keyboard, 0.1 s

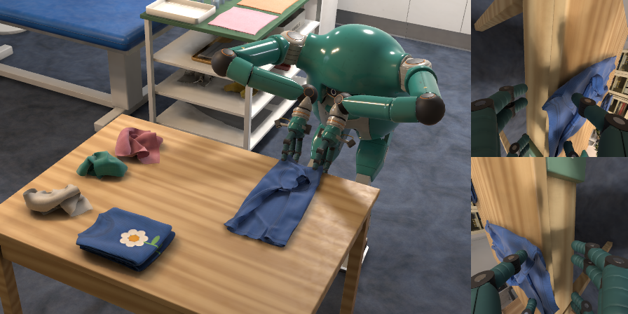R 202 1201 1819, -28 69 -66, 33 72 61, 65, tips 0 -42 146, 12 40 146, -12 40 147. L 297 1201 1772, -37 70 -62, -30 -72 -63, 65, tips 0 42 145, 12 -40 146, -12 -41 146. Base. Camera 1978, 1 55 84, 100 -2 0

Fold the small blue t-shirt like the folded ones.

R> f1 L> f2 w1
